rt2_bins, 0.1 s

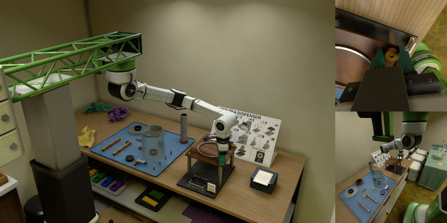R 571 -432 170, 0 0 -100, -87 -49 0, 36. Base. Camera -685 -869 1073, 77 47 -42, 51 -86 -2

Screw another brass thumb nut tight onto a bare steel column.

0 128 128 128 128 128 167 157 128 128 128
